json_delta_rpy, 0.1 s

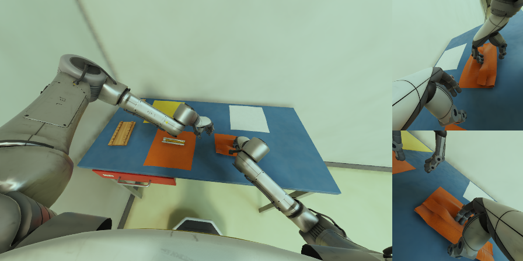R 531 -177 155, 0 0 -100, 100 0 0, 55, tips 13 15 134, 25 87 135, 7 87 135, -11 87 131. L 587 8 211, -1 1 -100, -65 76 1, 41, tips 14 -22 134, 25 -80 136, 7 -79 136, -11 -80 132. Base. Head 6 50. Camera 132 8 795, 64 7 -77, 11 -99 0

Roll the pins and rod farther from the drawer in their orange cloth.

{"right": {"position": {"x": 0.1, "y": -0.5, "z": -1.2}}}
